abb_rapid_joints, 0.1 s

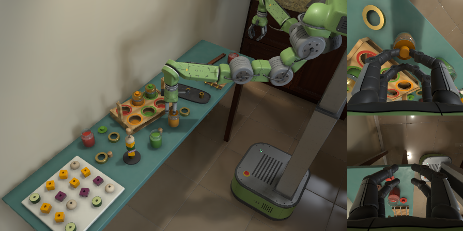R joints 23 -18 91 35 127 138 -75, 466 -367 139, 1 0 -100, -100 1 -1, 26, tips 18 -21 147, 18 21 146, -18 21 146, -18 -21 146. L joints 36 26 52 18 39 -117 -50, 529 521 100, 1 1 -100, -59 81 0, 14, tips 18 13 144, 18 -17 144, -18 -5 142, -18 5 143. Torso joints 757. Base. Camera -83 1407 1131, 39 -59 -70, -82 -58 3
T_ROB_R: MoveAbsJ [23.1,-17.8,90.8,35.4,127.1,138.2,-75.1], vmax, fine, tool0;
T_ROB_R: g_MoveTo 26.4;
T_ROB_R: Set_thumb [18.5,-21.3,146.5];
T_ROB_R: Set_index [18.4,21.2,146.4];
T_ROB_R: Set_middle [-18.4,21.1,146.4];
T_ROB_R: Set_ring [-18.4,-20.9,146.5];
T_ROB_L: MoveAbsJ [35.8,26.4,51.8,17.7,39.1,-117.1,-50.3], vmax, fine, tool0;
T_ROB_L: g_MoveTo 13.8;
T_ROB_L: Set_thumb [18.3,13.2,144.3];
T_ROB_L: Set_index [18.4,-16.6,144.4];
T_ROB_L: Set_middle [-18.4,-4.6,142.2];
T_ROB_L: Set_ring [-18.4,4.6,142.5];
Set_torso [757.5];
Set_base [0.0,0.0,0.0];

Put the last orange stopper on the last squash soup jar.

T_ROB_R: MoveAbsJ [20.5,-16.0,89.0,35.1,126.9,138.1,-72.5], vmax, fine, tool0;
T_ROB_R: g_MoveTo 26.5;
T_ROB_R: Set_thumb [18.5,-20.6,146.8];
T_ROB_R: Set_index [18.4,21.1,146.3];
T_ROB_R: Set_middle [-18.4,20.9,146.4];
T_ROB_R: Set_ring [-18.4,-20.3,146.4];
T_ROB_L: MoveAbsJ [35.8,25.8,52.1,17.5,39.3,-117.1,-50.2], vmax, fine, tool0;
T_ROB_L: g_MoveTo 0.0;
T_ROB_L: Set_thumb [18.3,-3.8,136.3];
T_ROB_L: Set_index [18.4,8.9,132.4];
T_ROB_L: Set_middle [-18.4,13.9,130.7];
T_ROB_L: Set_ring [-18.4,-14.4,130.5];
Set_torso [755.8];
